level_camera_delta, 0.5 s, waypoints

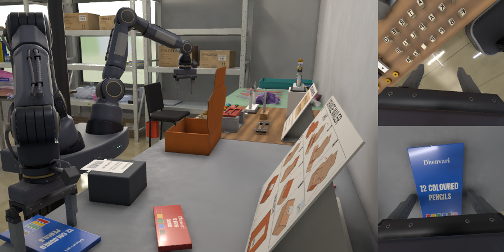R -277 362 569, 0 100 0, -46 0 -89, 110. L -19 223 1640, 0 100 0, -89 0 -45, 70. Base. Camera 1195, 0 24 97, 100 -1 0

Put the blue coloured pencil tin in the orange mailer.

R500500500500500500472 L500500500
